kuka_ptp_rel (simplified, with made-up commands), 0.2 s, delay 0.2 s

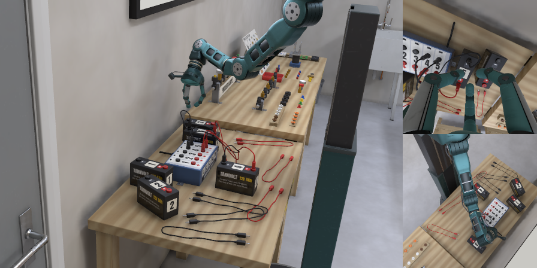R joints 32 36 66 40 -114 79, 512 -195 214, 1 -1 -100, -15 -99 1, 28, tips 0 -21 152, 20 12 153, -19 11 152. Torso joints 843. Base. Camera -56 1632 888, 25 -89 -39, -95 -30 6

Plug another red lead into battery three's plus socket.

PTP_REL {A1 3.65, A2 -2.71, A3 4.87, A4 2.28, A5 0.16, A6 1.68}
GRIP(26.1)
